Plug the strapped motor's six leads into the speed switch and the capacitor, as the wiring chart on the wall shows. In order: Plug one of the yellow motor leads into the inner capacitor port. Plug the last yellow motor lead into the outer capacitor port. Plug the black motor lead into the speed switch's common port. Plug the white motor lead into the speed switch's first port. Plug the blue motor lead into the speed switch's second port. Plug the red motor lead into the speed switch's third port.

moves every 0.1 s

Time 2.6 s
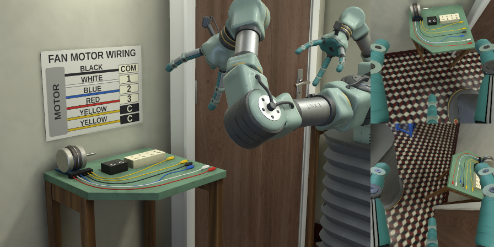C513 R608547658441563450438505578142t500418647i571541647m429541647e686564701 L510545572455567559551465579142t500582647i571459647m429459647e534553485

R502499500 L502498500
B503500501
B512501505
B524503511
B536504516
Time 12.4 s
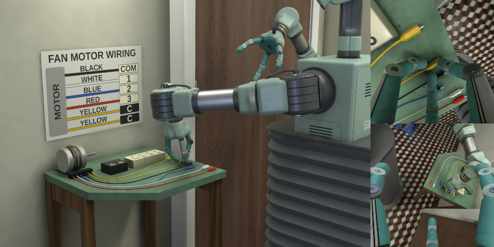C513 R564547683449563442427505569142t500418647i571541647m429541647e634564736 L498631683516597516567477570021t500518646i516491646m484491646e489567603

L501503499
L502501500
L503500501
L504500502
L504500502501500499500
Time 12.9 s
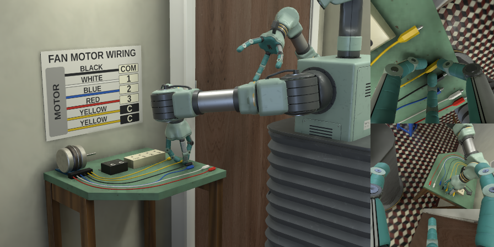C513 R564547683449563442427505569142t500418647i571541647m429541647e634564736 L499631684516597516567477570021t500518646i516491646m484491646e490567603

Lt500501501
hold
Lt500502501
hold
hold
L501500500502500499500t500501500i496502500m504502500
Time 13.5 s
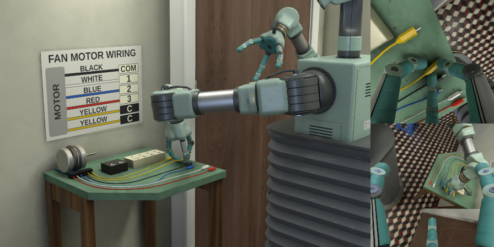C513 R564547683449563442427505569142t500418647i571541647m429541647e634564736 L500632684517597517567476570021t500518646i516491646m484491646e490568603

L502500500504500497500
L502500501505500496500i496502500m504502500
L503500501505500495500i496502500m504502500
Li496502500m499500500
L501499500502500498500t500497499i496502498m504503498
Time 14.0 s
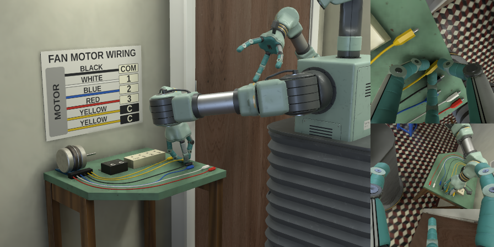C513 R564547683449563442427505569142t500418647i571541647m429541647e634564736 L500632685521595523566469569015t500519646i512493647m488493647e489570601

L501498500t500493497i491505495m509505495
L501496499501500500500t500489495i487507492m514507492
L501491499503502503500t500491496
L501487498506504506500t500493497
L502483498509506509500t500495498i488505493
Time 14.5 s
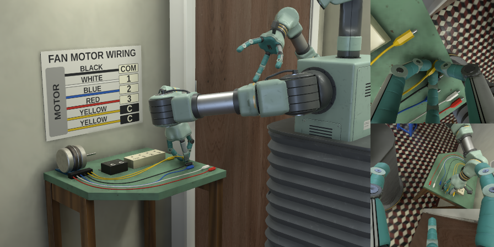C513 R564548683449563442427505569142t500418647i571541647m429541647e634564736 L500630685520595525568468566008t500513644i510496645m489495645e488570599

L502481499510507510500t500496498
L502485499508506508500i487504493m513504493
hold
L501496499
Li487503493
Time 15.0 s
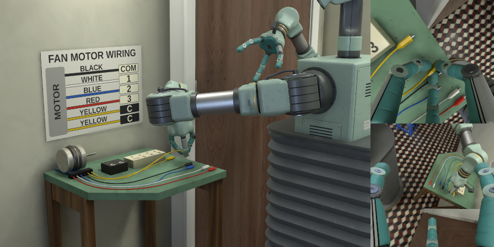C513 R564547683449563442427505569142t500418647i571541647m429541647e634564736 L500625685513593533575469558008t500513644i510496645m489495645e487568595

hold
hold
L499492498501501504500t500489494i479509486m522509486
L496484496502503509500t500479487i469515473m532515473
L488476492504505514500t500477486i466516470m534516470
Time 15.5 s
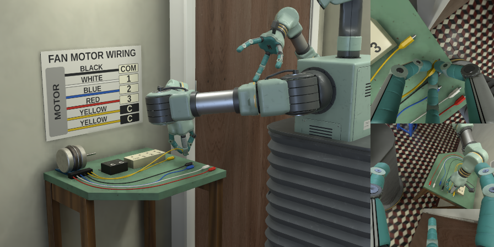C513 R564548683449563442427505569142t500418647i571541647m429541647e634564736 L500623685510594534577471557006t500512643i509496644m490496645e487567594

L480473488504506518500t500479486m534516470
L471474484504507520500
L465477481503507522500i467515471m534515470
L460480480501507522500t500480487
L458483479500506522500
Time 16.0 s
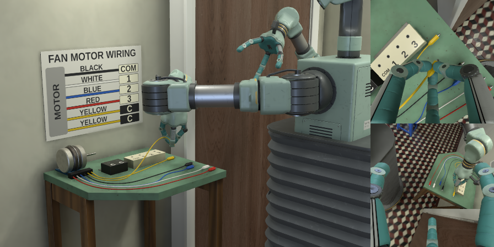C513 R564547683449563442427505569142t500418647i571541647m429541647e634564736 L487614679487591539587491548005t500510643i509496644m490495644e484558586

L457486479498506522500
L456489479495505522500
L456492479492505521500
L455494480489505520500i466515470m535515469
L455496480487505517500
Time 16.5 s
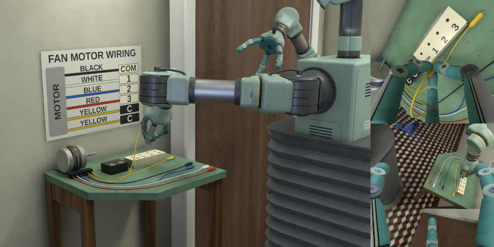C513 R564547683449563442427505569142t500418647i571541647m429541647e634564736 L468610671463586535589522540005t500510643i509496644m490495644e483552580

L454497481484505515500t500481488
L454499481482504512500
L454501482480504510500
L458505484479505507500
L461508487479505505500
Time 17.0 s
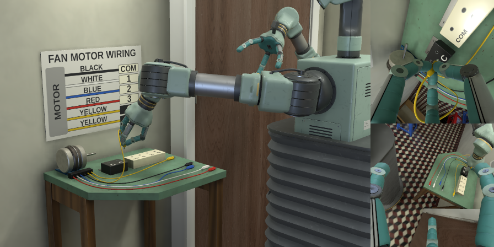C513 R564548683449563442427505569142t500418647i571541647m429541647e634564736 L448610663450585516585545525005t500510643i509495644m490495644e484547584

L469510491479505503500
L475511494481505502500t500482489i465515469m536515468
L484510497485504501500
L490509499490503500500
L496505499
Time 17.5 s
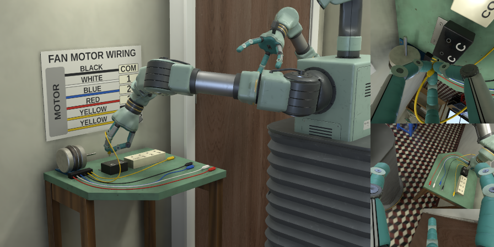C513 R564548683449563442427505569142t500418647i571541647m429541647e634564736 L437615660448586498585552507005t500510643i509495644m490495644e486547595

hold
L501499498499500501500
L501499499
hold
Lt500483489i465514468m536515467
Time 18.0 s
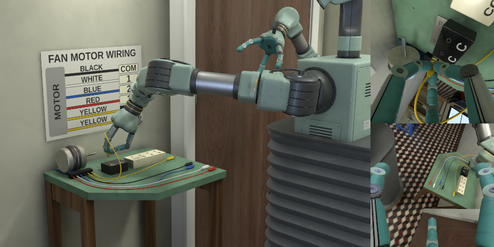C513 R564547683449563442427505569142t500418647i571541647m429541647e634564736 L437616660448585496585552506005t500510643i509495644m490495644e487547597

L501501499501500499500
L501505499
L500508499501500498500
L500509499
L501507500
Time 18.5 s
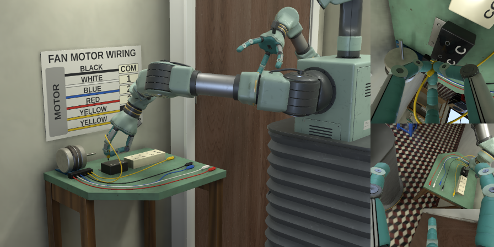C513 R564547683449563442427505569142t500418647i571541647m429541647e634564736 L437619660449586497586551506005t500510643i508495644m490495644e487549597

L502506500
L502505500t500484490i464514467m537515466
L501505499
L501506499
L500508498
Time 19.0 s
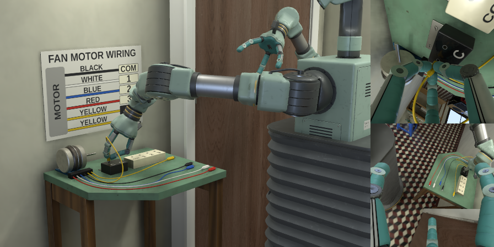C513 R564547683449563442427505569142t500418647i571541647m429541647e634564736 L437621660449586497586551506005t500510643i508495644m491495644e487550597

L500511498t500484491i465514469m536514468
L500512498
L500512498t500485491i465513470m536514469
hold
hold
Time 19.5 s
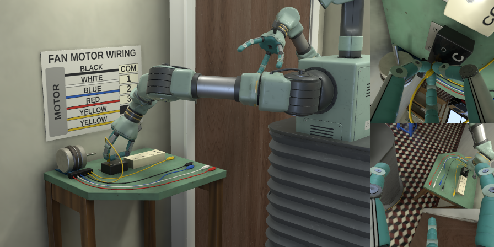C513 R564547683449563442427505569142t500418647i571541647m429541647e634564736 L437622660449586497586551506005t500509642i509494644m491493644e487552597

hold
Lt500487493i465514470
hold
hold
L501508497501500501500
L501507496503500502500
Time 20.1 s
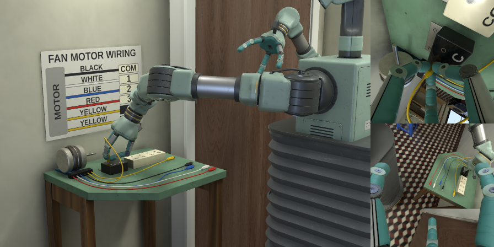C513 R564547683449563442427505569142t500418647i571541647m429541647e634564736 L437623661449586497585552506005t500508642i509493644m492492644e487552597

L502507495504500503500t501488493m535516468
L502508495504500504500
L501509496503500503500i464514469
L501510497
Lt501489494i464513469
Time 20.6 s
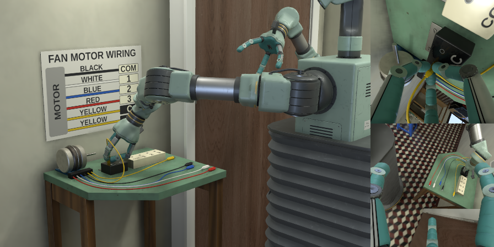C513 R564547683449563442427505569142t500418647i571541647m429541647e634564736 L437624660444583502583555509005t500508642i509493644m492492644e486552594

hold
hold
L500504497
L500499497
L500497497
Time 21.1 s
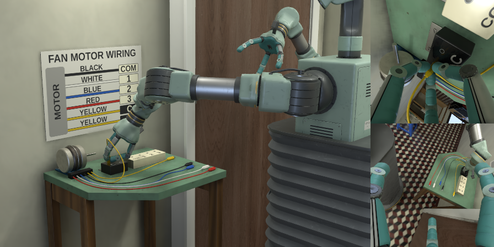C513 R564548683449563442427505569142t500418647i571541647m429541647e634564736 L437623660445583502583555509005t500509642i509493644m492492644e486552593

L500497498
L501497498t501489494i463514467m536517466
L501497498
hold
hold
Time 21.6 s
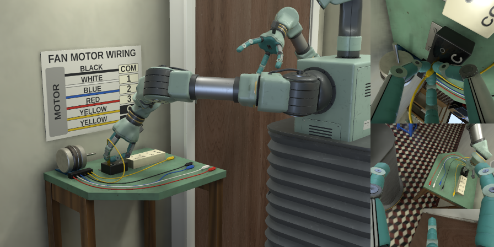C513 R564548683449563442427505569142t500418647i571541647m429541647e634564736 L437623660445584502583555509005t500509643i509494644m491493644e485552593

hold
Lt500494497i479509486m521510485
L501499498t500499500i499500500m501500500
L501498498t500501500i501499500m499499500
L501497498t500501500i501498500
L500493499m500499499
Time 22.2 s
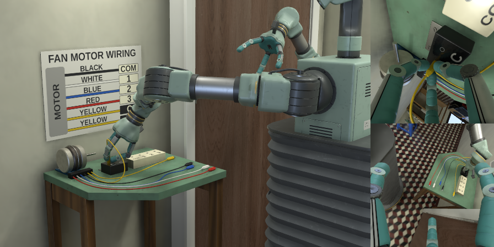C513 R564547683449563442427505569142t500418647i571541647m429541647e634564736 L437623660445583502583555509010t500512644i512493646m489492645e485552593

L501488499501500500500e500499499
L502480500505498500500t500500499e499496493
L505475501509496501500i498500499e498494488
L510472504515494500500i499500499e497493483
L517474506518493499500t500501501i502499500m498500501e497496480
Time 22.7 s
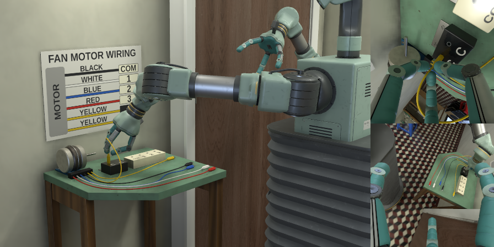C513 R564547683449563442427505568142t500418647i571541647m429541647e634564736 L438616660444583507583554517010t500512643i510492645m489492644e485549589

L523479510521493497500t500504502i504499501m496499501e497501480
L527484512521493494500t500505503i505499502m496499502e497507483
L530489514520493491500m496499501
L531493515519494488500t500503502m498500501
L532497515517494485500
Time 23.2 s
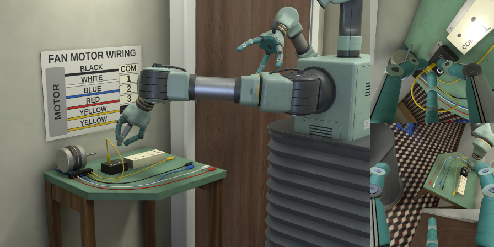C513 R564547683449563442427505569142t500418647i571541647m429541647e634564736 L449610666451583525584538539019t500517646i515491646m485491646e483550581

L532499515514495482500
L531500516511495480500i501500500
L531502516509496478500
L531503516506496478500
L531504516504496477500
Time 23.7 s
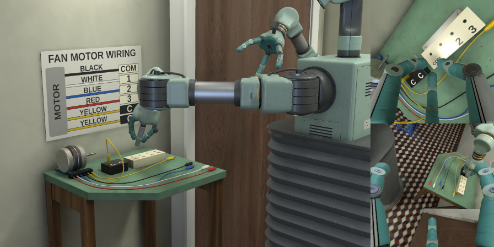C513 R564548683449563442427505569142t500418647i571541647m429541647e634564736 L462611673473589536587506549020t500518647i516491646m484491646e483555581

L530506516502496477500
L530506517501495477500
L529508517499495477500
L529508517498495477500
L526510515497495477500
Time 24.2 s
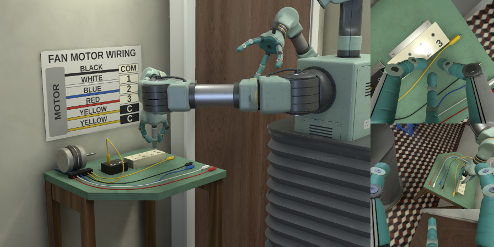C513 R564547683449563442427505569142t500418647i571541647m429541647e634564736 L475614680501593536581478555021t500518647i516491646m484491646e484559589

L524511513496494477500
L519510512496494479500
L515510510496495481500
L510508507497496486500
L507506504497497490500
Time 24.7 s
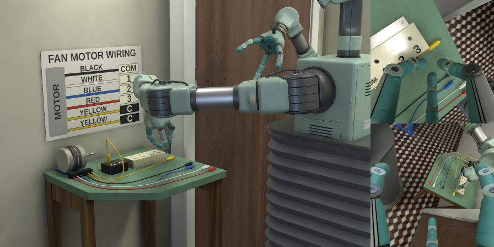C513 R564548683449563442427505569142t500418647i571541647m429541647e634564736 L483619685526591531567460562021t500518647i516491646m484491646e487563598

hold
hold
L501499499500500499500
hold
hold
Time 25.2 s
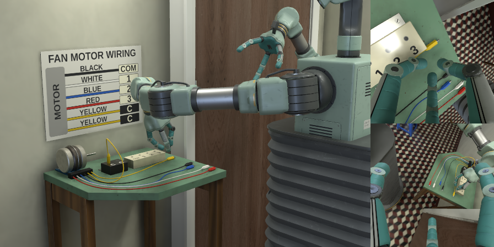C513 R564547683449563442427505569142t500418647i571541647m429541647e634564736 L484620685530591530564458564021t500518647i516491646m484491646e488564600

hold
L502499501499503503500t500502500i501499500m498499500
L503499504497507507500
L506499509495512511500
L507500512494516514500
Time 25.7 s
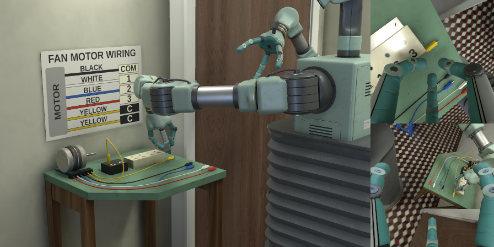C513 R564547683449563442427505569142t500418647i571541647m429541647e634564736 L485620687525594524572465559024t500520647i517490646m483490646e489562603

L508502514493518515500
L507504514493519516500
L507506513493518516500
L507508511493518516500
L506510508493517515500
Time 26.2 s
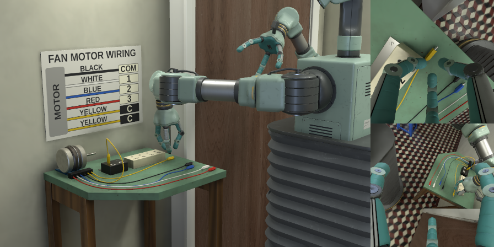C513 R564548683449563442427505569142t500418647i571541647m429541647e634564736 L487623692508599510591488540024t500520647i517490646m483490646e495557616

L504512506494515514500
L503511503495512511500
L502510501497509508500
L501511499498505504500
L502512499
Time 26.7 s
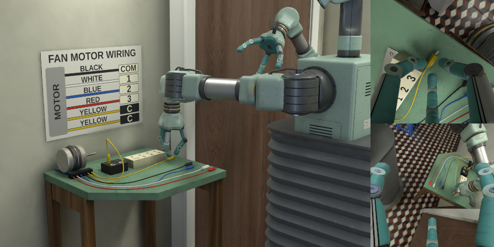C513 R564547683449563442427505569142t500418647i571541647m429541647e634564736 L488628694496600504596502526024t500520647i517490646m483490646e498557622

L501512498
L501509498
L501506498
L502502496
L505500493
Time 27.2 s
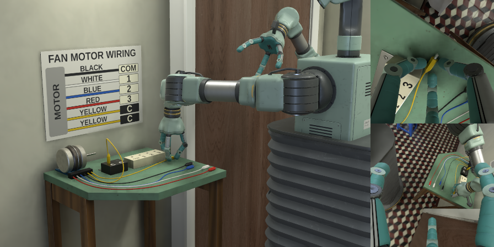C513 R564548683449563442427505569142t500418647i571541647m429541647e634564736 L488632693496600504596502526024t500520647i517490646m483490646e499559622

L508499489
L511499485
L513499483
L514498482
L514498483
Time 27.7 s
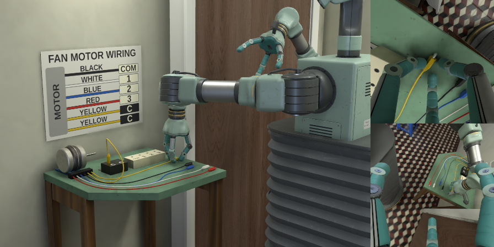C513 R564547683449563442427505569142t500418647i571541647m429541647e634564736 L493632688496600504596503526024t500520647i517490647m483490646e495559616

L513498483
L513499484
L509498488
L506496493
L502490497
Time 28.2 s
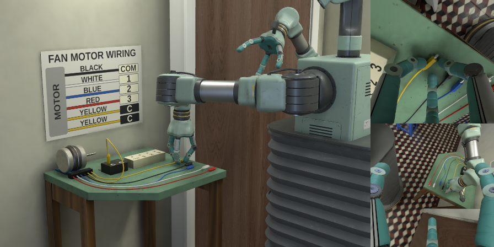C513 R564548683449563442427505569142t500418647i571541647m429541647e634564736 L496631683496600504596503526024t500520647i517490647m483490646e492558612

L501486498t500499500
L499484499501498496500t500495498i495503498m505503498
L498485498503495492500t500498500i499501500m501501500
L494484497505491486500t500495498i494503497m506503497
L490483495506489483500t500501501i501499501m499499501
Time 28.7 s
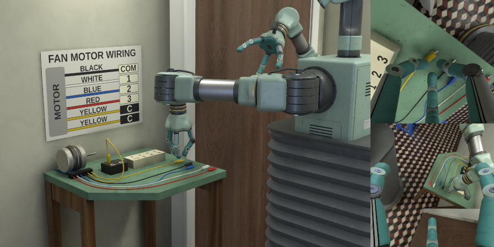C513 R564548683449563442427505569142t500418647i571541647m429541647e634564736 L496626683506600507594492532016t500516646i513492645m486492645e491556609

L485483493507488480500
L483485492507488480500
L483489492507488481500
L484491493506489483500t500501500
L488494495505492486500
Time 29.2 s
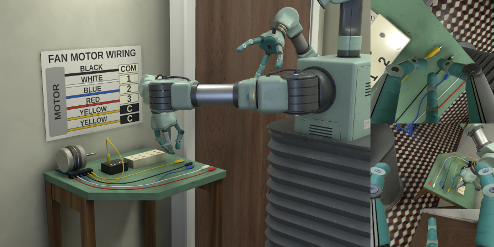C513 R564547683449563442427505569142t500418647i571541647m429541647e634564736 L489620681530593519582464545020t500518647i515491646m484491646e488560601

L492496496503494490500
L497497498502497494500
hold
hold
hold
L505502502498500504500
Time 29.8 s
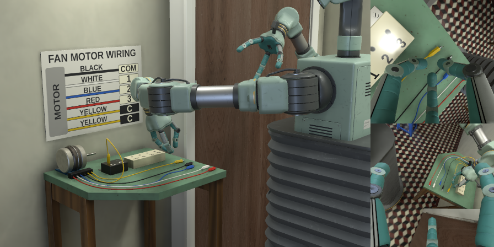C513 R564547683449563442427505569142t500418647i571541647m429541647e634564736 L488620680536591522577458547021t500519647i515491646m484491646e488562599

L510506505496500507500
L515510508494500510500
L516513509493500512500
L514515508493500511500
L511516506494500510500
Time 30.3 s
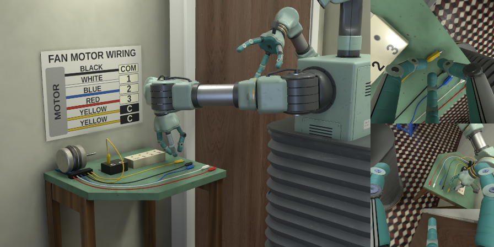C513 R564548683449563442427505569142t500418647i571541647m429541647e634564736 L492625683524596515582472550021t500519647i515491647m484491646e489561604

L507515504
L505514502
L503512500
L501509499
L501506498
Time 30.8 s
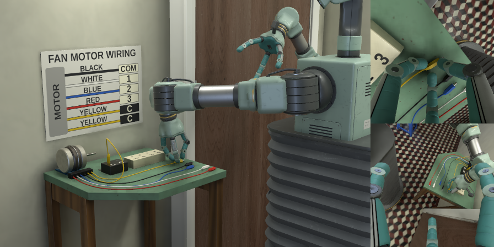C513 R564548683449563442427505569142t500418647i571541647m429541647e634564736 L494631684519597512583477551021t500519647i515491647m484491646e491563607

L501503499
L502501499
L503500500
L504500501500500499500
L505500501
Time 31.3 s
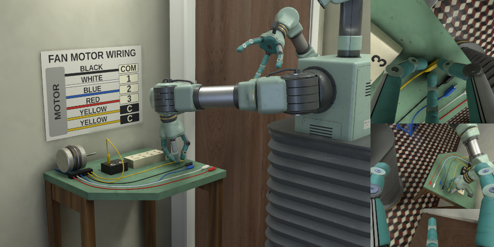C513 R564547683449563442427505569142t500418647i571541647m429541647e634564736 L494631685519597512583477551020t500518646i515491647m484491646e491564608

L504500501501500499500
hold
L501500499
hold
Lt500501501
Lt500502501
L501500499500500499500t500501500i496503500m504502500
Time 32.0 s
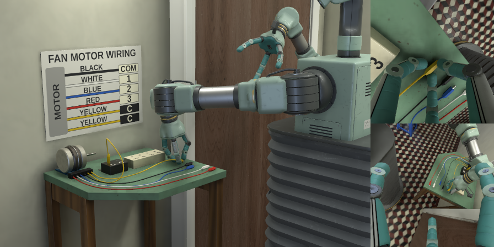C513 R564547683449563442427505569142t500418647i571541647m429541647e634564736 L495632685520597513583476551020t500518646i515491646m484491646e491564608

L502500500502500497500t500501500
L503500500503500495500i496503500m504503500
L503500500504500494500i496502500m504503500
L502500500503500495500t500498500i497501499m502501499
Lt500494498i492504496m507504496
